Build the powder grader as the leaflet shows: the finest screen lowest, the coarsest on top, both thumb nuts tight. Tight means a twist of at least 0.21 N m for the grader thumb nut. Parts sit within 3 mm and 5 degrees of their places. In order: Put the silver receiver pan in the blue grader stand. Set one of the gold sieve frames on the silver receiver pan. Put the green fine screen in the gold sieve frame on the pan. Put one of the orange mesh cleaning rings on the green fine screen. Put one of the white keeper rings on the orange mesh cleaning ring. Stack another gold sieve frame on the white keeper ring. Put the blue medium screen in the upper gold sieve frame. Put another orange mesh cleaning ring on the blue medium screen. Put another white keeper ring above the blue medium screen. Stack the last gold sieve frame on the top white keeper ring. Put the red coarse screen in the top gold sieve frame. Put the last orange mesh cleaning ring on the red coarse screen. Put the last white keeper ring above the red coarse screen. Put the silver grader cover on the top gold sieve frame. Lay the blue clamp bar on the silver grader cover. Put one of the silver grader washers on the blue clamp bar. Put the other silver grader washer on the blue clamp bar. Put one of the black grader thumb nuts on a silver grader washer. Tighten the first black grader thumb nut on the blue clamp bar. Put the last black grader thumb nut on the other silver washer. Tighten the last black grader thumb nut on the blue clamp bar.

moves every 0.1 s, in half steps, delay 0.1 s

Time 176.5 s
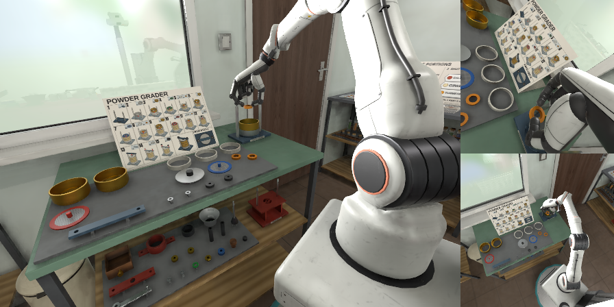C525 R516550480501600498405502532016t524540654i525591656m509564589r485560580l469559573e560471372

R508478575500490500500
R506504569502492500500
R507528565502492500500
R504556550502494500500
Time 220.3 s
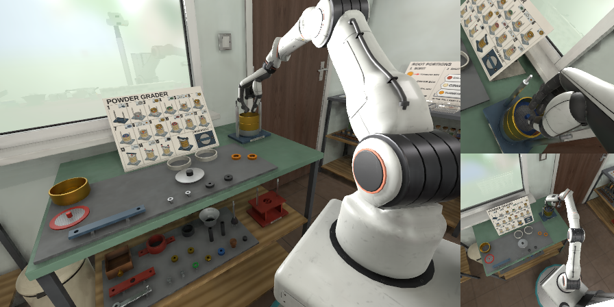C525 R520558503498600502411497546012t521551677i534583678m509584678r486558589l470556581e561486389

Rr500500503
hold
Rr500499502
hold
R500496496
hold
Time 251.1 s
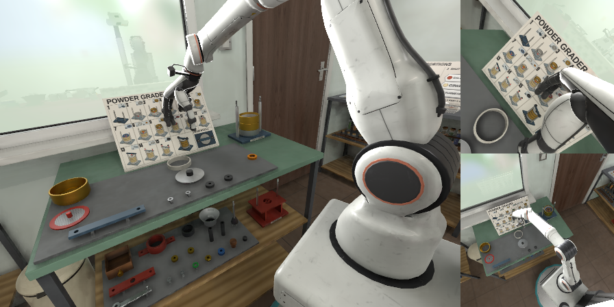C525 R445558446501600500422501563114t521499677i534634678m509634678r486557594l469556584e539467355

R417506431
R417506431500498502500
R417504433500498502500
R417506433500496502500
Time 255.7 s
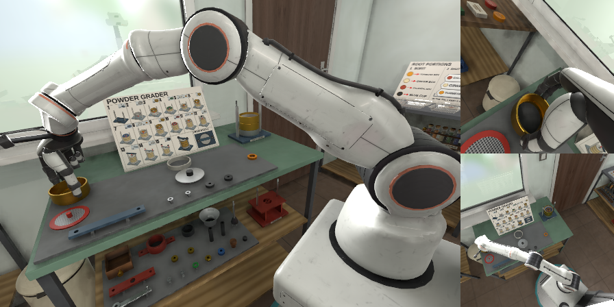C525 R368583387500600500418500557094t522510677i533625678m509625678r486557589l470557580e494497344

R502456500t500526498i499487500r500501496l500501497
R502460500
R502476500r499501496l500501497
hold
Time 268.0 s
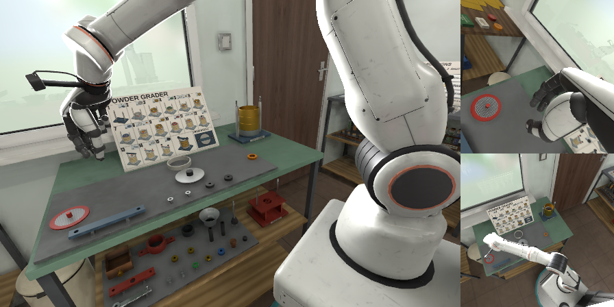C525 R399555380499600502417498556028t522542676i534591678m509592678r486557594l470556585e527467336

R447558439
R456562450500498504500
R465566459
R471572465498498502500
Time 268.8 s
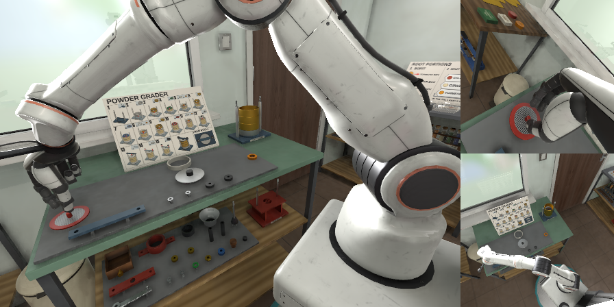C525 R382582362499600501416498554028t522542676i534591678m509592678r486557594l470556585e508479333

R504502500
hold
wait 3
R504498502
R506498504
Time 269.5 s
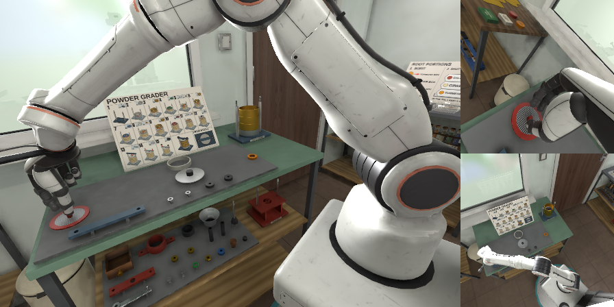C525 R382583362498600501416498554028t522542676i534591678m509592678r486557594l470556585e507480333

hold
hold
hold
R502500498
R504504498
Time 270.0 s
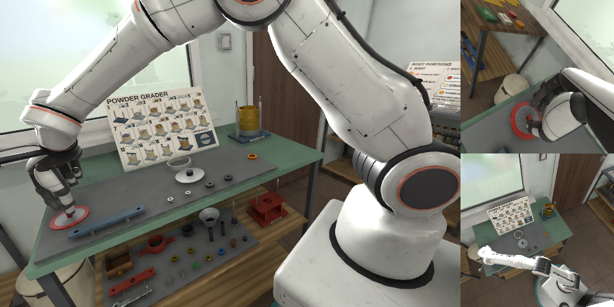C525 R382583362498600501416498554028t522542676i534591678m509592678r486557594l470556585e507480333

R504508498
R504508500
R504506500
R504506500
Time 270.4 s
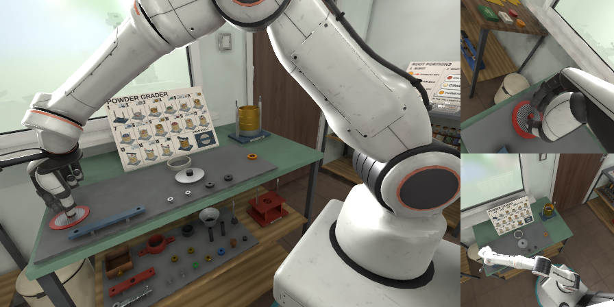C525 R382585362498600501416498554028t522542676i534591678m509592678r486557594l470556585e507480333

R502508500
R502510500
R502508500
R502508500
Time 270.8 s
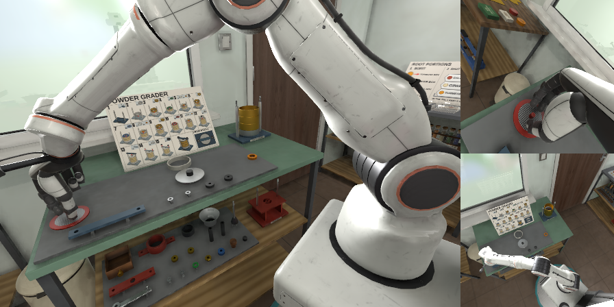C525 R383587362498600501416498554028t522542676i534591678m509592678r486557594l470556585e506481333

R502498500
hold
hold
hold
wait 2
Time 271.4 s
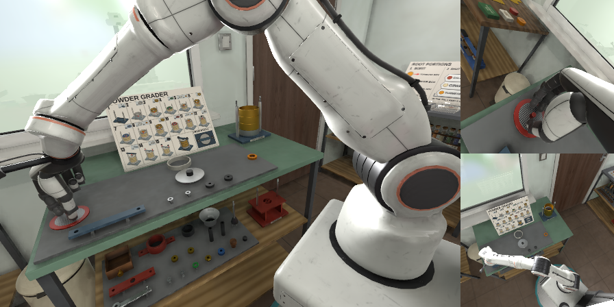C525 R382588362498600501416498554028t522542676i534591678m509592678r486557594l470556585e506481333

R504498500t499500501
Rt500502500i500497500m500497500
Rt500504500i500495500m500495500
Rt500505500i500495500m500495500
Rt500505500i500494500m500495500
Rt500504500i500494500m500495500
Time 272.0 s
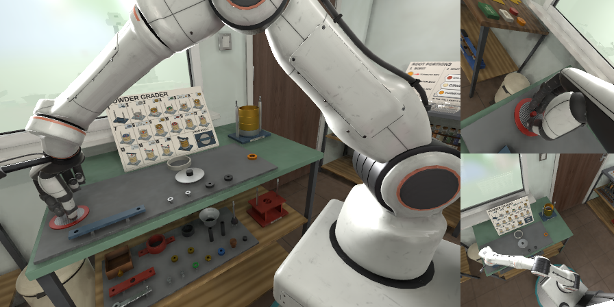C525 R383588362498600501416498554019t522546677i534586678m509586678r486557594l470556585e506481333

Rt500505500i500494500m500495500
Rt500505500i500494500m500495500
Rt500505500i500496500m500495500
Rt500505500i500500499m500498500
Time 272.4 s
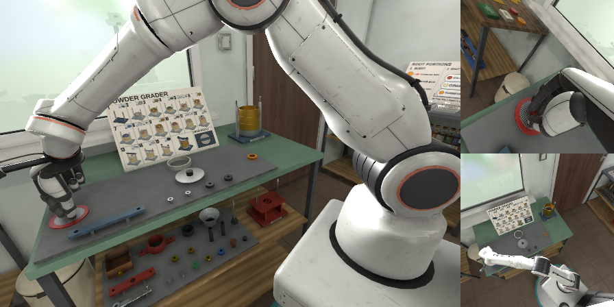C525 R383588362498600501416498554007t522551677i534579679m509580678r486557594l470556585e506481333

Rt499505500m500501500
Rt499506500
Rt500502499i500499500m500498499
Rt500503498i499497499m500495498r500500497l501500497
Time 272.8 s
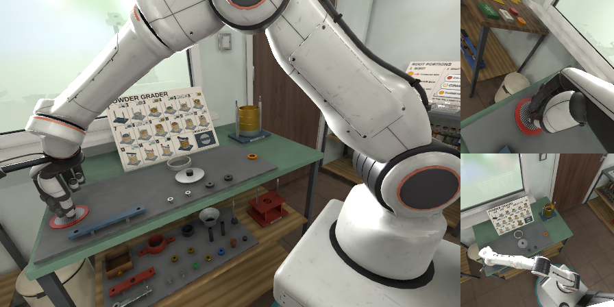C525 R383588362498600501416498554003t521556677i534580678m509581678r486557594l470556585e506481333

Rr500500496l501500496
Rt500504499i499497500r500500496
R502492500i500498500r500500496l500500496
R502484500m500497499r500501496l500501497
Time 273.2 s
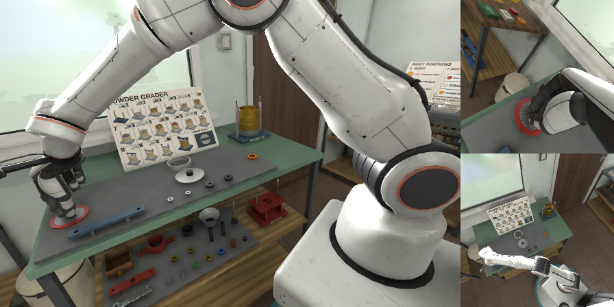C525 R383588362498600501416498554002t522555677i533578678m509579678r486557590l470556581e506481333

R502474500
R502466500
R502466500r499501499l500500499
R502470500
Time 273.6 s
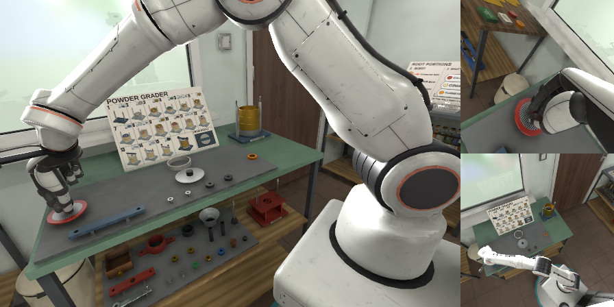C525 R383582362498600501416497554001t522555677i534578678m509579678r486558586l470557578e508479333

hold
R502492500
hold
hold
R508482505
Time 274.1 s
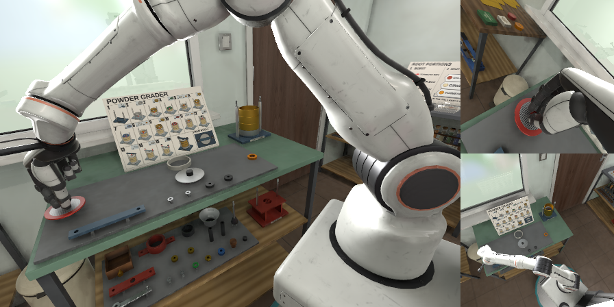C525 R383580362498600501416498554001t522555677i534578678m509579678r486558586l469557578e509478332

R513464511
R526440522
R539430533
R554430549500502500500
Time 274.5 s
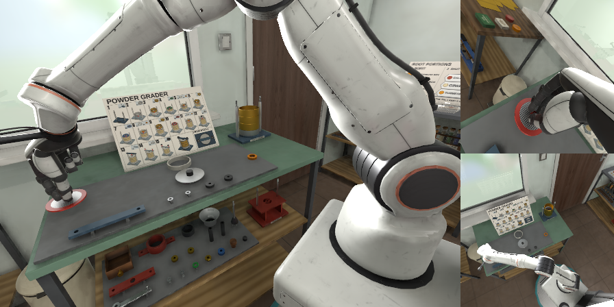C525 R385573364498600501416497554001t522555677i534578678m509579678r486558586l469557578e513475333

R567446560500504500500
R575462566500504500500
R579478569500504498500
R580486571500504498500
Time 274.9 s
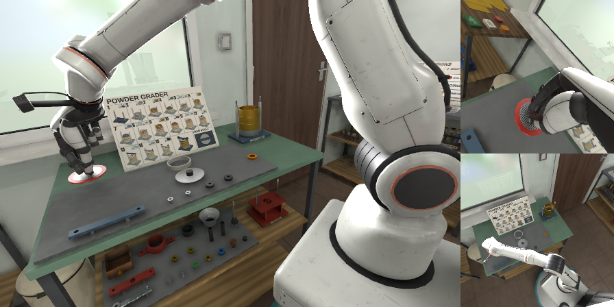C525 R399561376497600502417496555001t522555677i534578678m509579678r486558586l469557578e525467335

R580488573500504498500
R578488571500504498500
R580490573500504498500
R582490571500506500500
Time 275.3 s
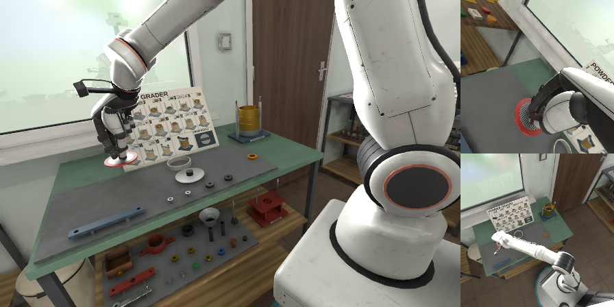C525 R416559392497600502418497558001t522555677i534578678m509579678r486558586l469557578e536463336

R580488571
R580488571500504498500
R580490571500506498500
R580490571500506498500
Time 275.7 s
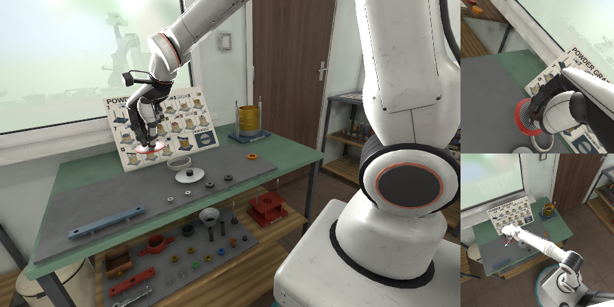C525 R433557407497600501420497560001t522555677i534578678m509579678r486558586l469557578e545460337

R578488571500504498500
R580490571500504498500
R580490571500506498500
R580490571t501504498
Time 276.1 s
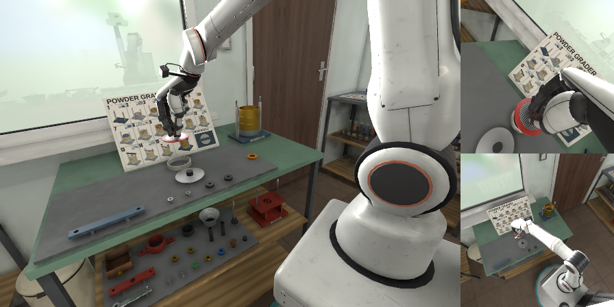C525 R451555422497600501422497563001t522555677i534578678m509579678r486558586l469557578e551459338

R579490569502504498500
R580490571502506498500
R580488571
R580490571500504498500
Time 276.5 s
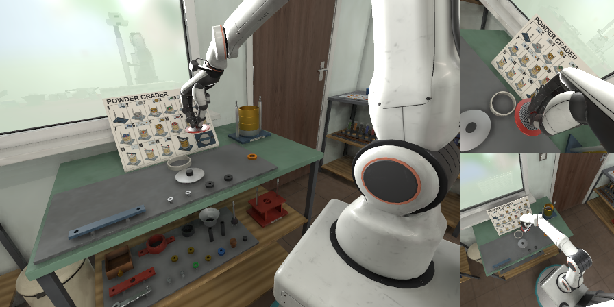C525 R468554438497600502425497566001t522555676i534578678m509578678r486558586l469557578e554459340

R581492569500506498500
R580492571
R581492569500504500500
R579490569500506500500
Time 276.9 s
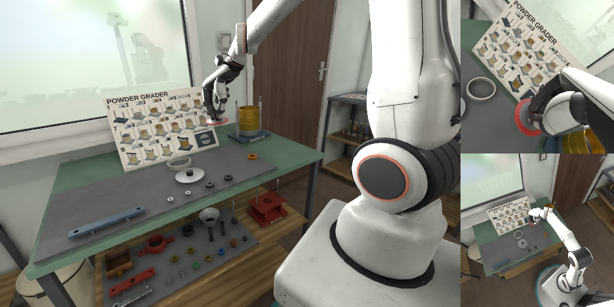C525 R485552453498600501426497568001t522555676i534578678m509578678r486558586l469557578e556460345

R581490569502506498500
R579490569502504498500
R579492569500504498500
R579492569500506498500
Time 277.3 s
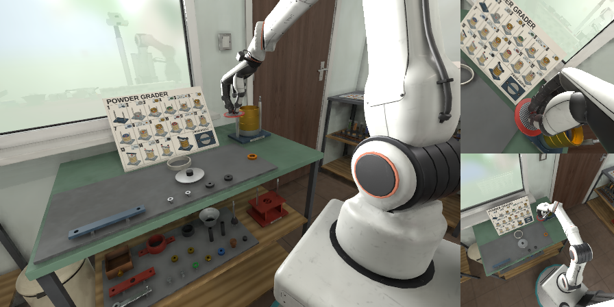C525 R502550468497600502429497570001t522555676i534578678m509578678r486558586l469557578e558462352

R576492571502506500500
R566492576502504500500
R553496583
R524504580502504498500
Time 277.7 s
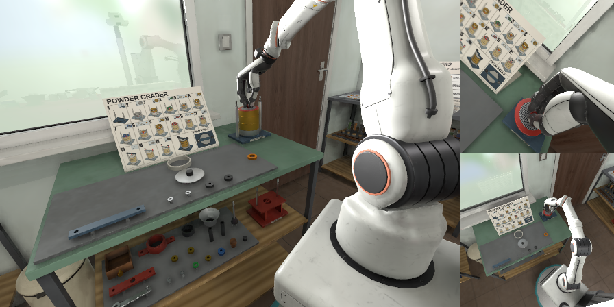C525 R519548485497600501431497573001t522555676i534578678m509578678r486558586l469557578e561467364

R498510576
R483508557
R483506535502500500500
R489500513
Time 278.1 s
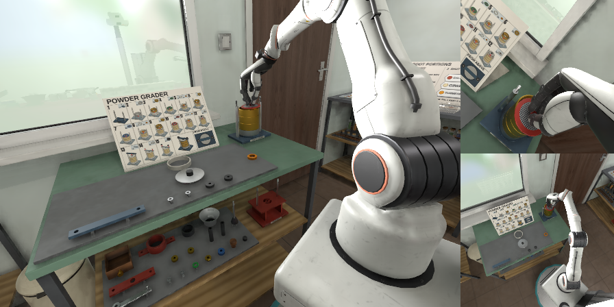C525 R521550501498600501432498574001t522555676i534578678m509578678r486558586l469557578e560476378

R494498502
hold
hold
hold
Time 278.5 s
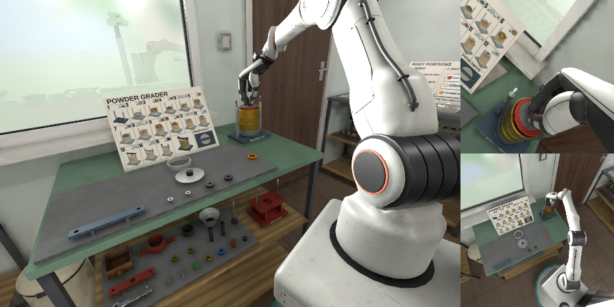C525 R519550503498600501432498573001t522555676i534578678m509578678r486558586l469557578e559478380

hold
R498496496
R497496494
hold
hold
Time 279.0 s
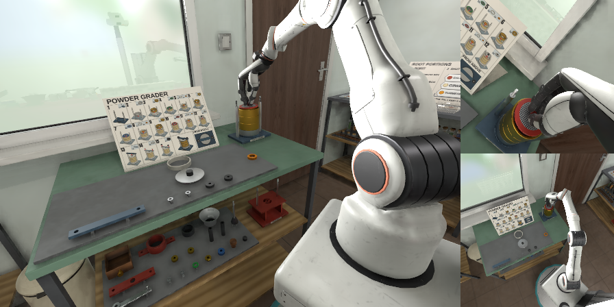C525 R519550503498600502432497573001t522555676i534578678m509578678r486558586l469557578e559477380

hold
R502500498
R502504498
R502508498
R500510498500502500500
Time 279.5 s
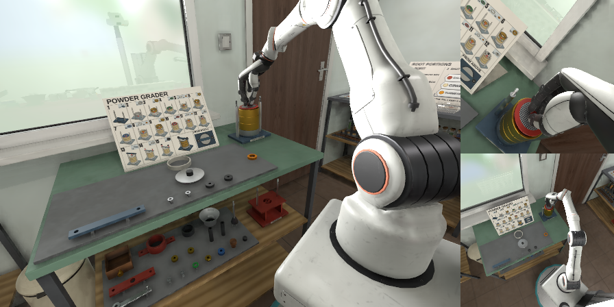C525 R519551503498600502432497574001t522555676i534578678m509578678r486558586l469557578e559477380

R500508498
R500506498t499504499
R500508498
R500508496
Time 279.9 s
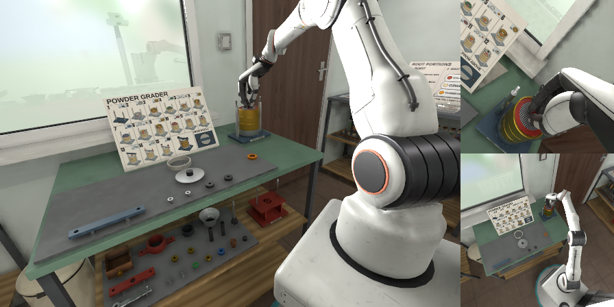C525 R519553503498600502433498574001t522555676i534578678m509578678r486558586l469557578e559477380

R500508496
R500506498
R500508498
R500508498
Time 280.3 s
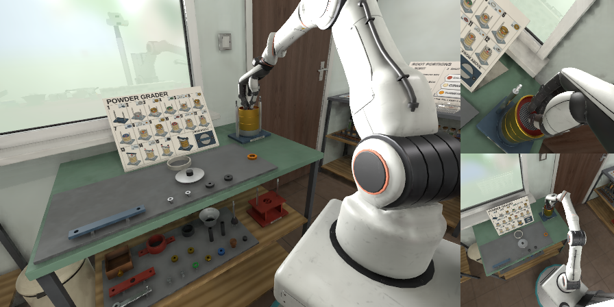C525 R519556503498600502433497574001t522555676i534578678m509578678r486558586l469557578e559478380

R500508496
R500508496
R500506498
hold
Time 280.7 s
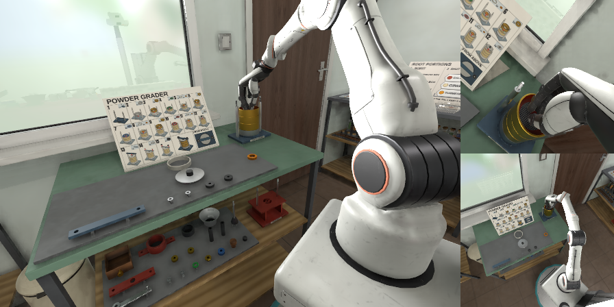C525 R519558503498600502433498574001t522555676i534578678m509578678r486558586l469557578e559478381

hold
hold
R500494496t500502500m500499500
Rt500501500i500499500m500499500
R500492498t500499500i500501500m500501500
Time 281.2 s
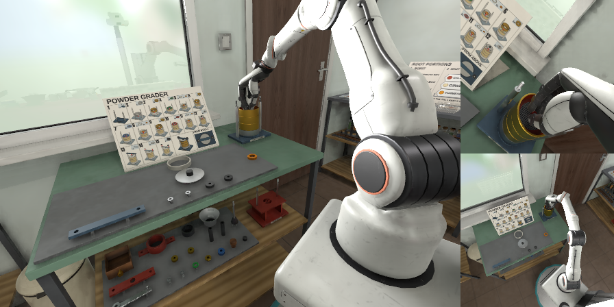C525 R519558503498600502433497574002t522554677i534578678m509578678r486558586l469557578e559478381

R500490498t500498500i500502500m500502500
R500478498t500498500i500503500m500503500
R500466498t500497500i500503500m500503500
R500460498i500503500m500503500r500500503l500499502
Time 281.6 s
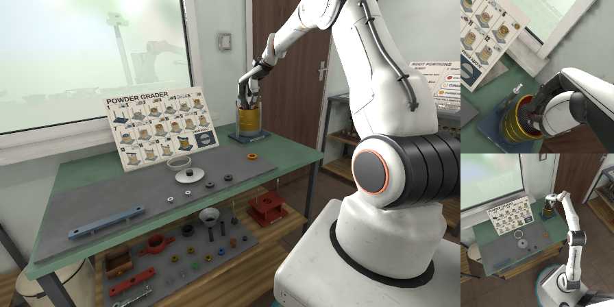C525 R519555503498600502433497574007t522552677i534580678m509581678r486558586l469557578e559478380

R500464498t500498500l501498504
R500480498r500500503l501499505
R500494496i500501500r500500503l501499503
R500498496r500500503l501500503
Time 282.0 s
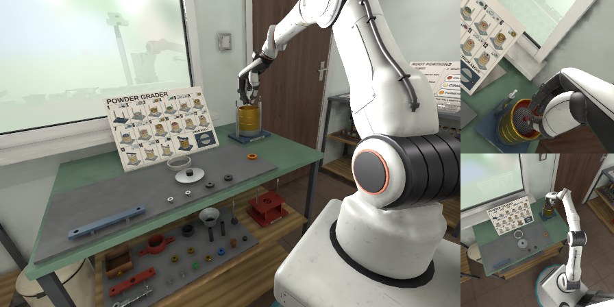C525 R519549503498600502433497574011t522550677i534583678m509583678r486558589l470555582e559477380

Rr500500503
Rt500499500
Rt500493502i500510503m499496496
Rt499473504i499531505m498482479
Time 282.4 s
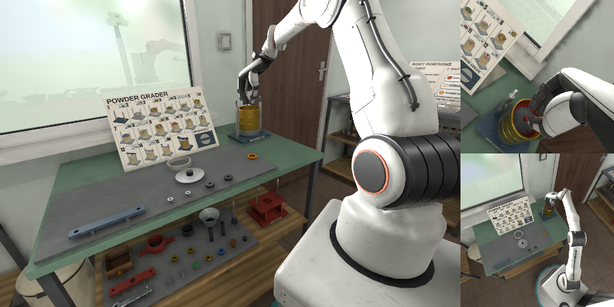C525 R519549503498600502433497574012t522549677i534584678m509583678r486558593l470555584e559477380

Rt499452502i496548502m499476452r500499501
Rt500448497i492548496m501485440
Rt501462494i493533494m502499455
Ri492516495m501504479
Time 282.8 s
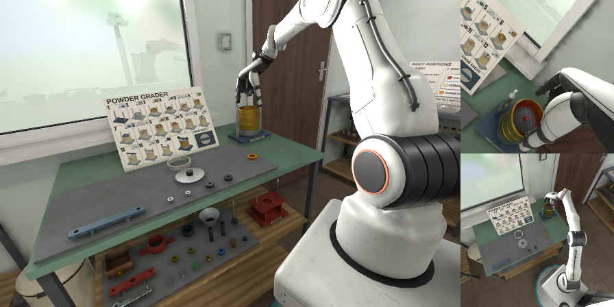C525 R519549503498600502433497574081t521496678i528639679m508559617r486557594l470555584e559477379

R500498498i495505498
hold
hold
hold
R505494490t500508502i500497501
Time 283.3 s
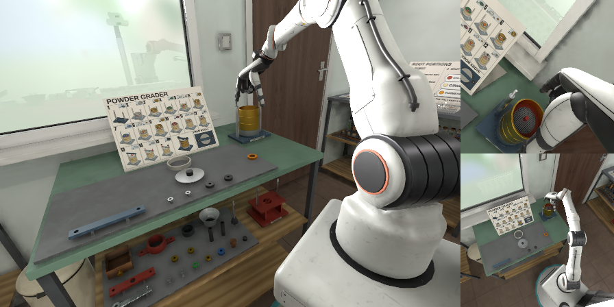C525 R519549503498600502433497574100t522484675i522648676m509562606r486557594l470555584e559477380

R509490483t500513502i500492502
R514486471t500515501i500489502
R519486461t499511500i499487501
R520488449t499509500i499489500
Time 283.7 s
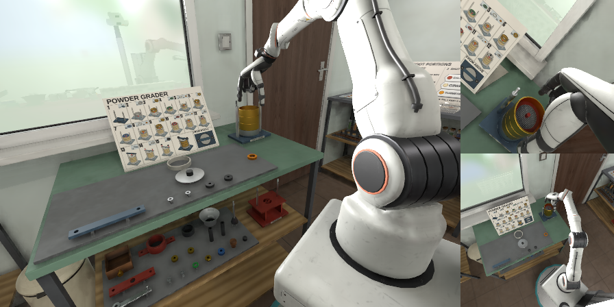C525 R521548499498600502433497574079t522499677i522638679m509562606r486557594l470555584e560474376

R519492439t500511500i500490500
R514502433t500511500i500490500
R508512432498498498500t500509500i500490500
R501520434t500509500i500491500
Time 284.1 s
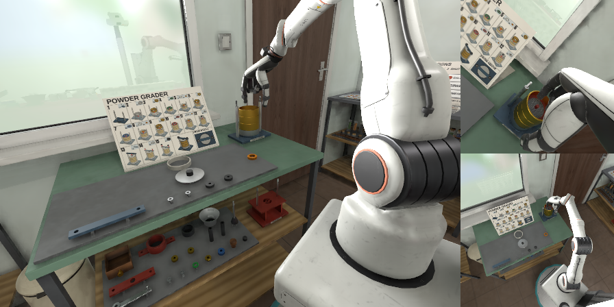C525 R525548486498600503433497574059t521512677i521623679m509562606r486557594l470555584e562467365

R493526437t500508497i500490497
R491532439t500508492i500489490
R489534441t501509485i501488482
R487534441t501507487i502492485
